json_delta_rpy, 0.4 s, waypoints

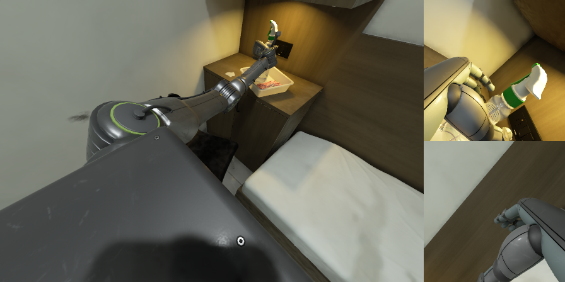R 670 -518 921, 65 76 -1, 75 -65 13, 114, tips 18 -13 147, 25 124 148, 5 125 149, -15 125 145, -33 123 122. L 995 568 1037, 98 11 -18, 11 -99 0, 52, tips 18 -7 148, 18 -103 149, 7 -51 88, -12 -48 79, -25 -47 71. Camera 105 56 1361, 40 46 -79, 76 -66 0

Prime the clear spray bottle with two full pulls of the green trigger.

{"right": {"position": {"x": -0.1, "y": -0.5, "z": -0.3}, "rotation": {"roll": 0.0, "pitch": -0.1, "yaw": 0.0}}, "left": {"position": {"x": 1.8, "y": 3.0, "z": 3.0}, "rotation": {"roll": -0.1, "pitch": -0.4, "yaw": -19.3}, "thumb": {"thumb_x": 0.1, "thumb_y": 0.2, "thumb_z": -0.2}, "index": {"index_x": 0.0, "index_y": -0.2, "index_z": 0.0}, "middle": {"middle_x": 0.0, "middle_y": -0.1, "middle_z": -0.7}, "ring": {"ring_x": -0.1, "ring_y": 0.4, "ring_z": -1.4}, "little": {"little_x": 0.3, "little_y": 0.0, "little_z": 0.0}}}
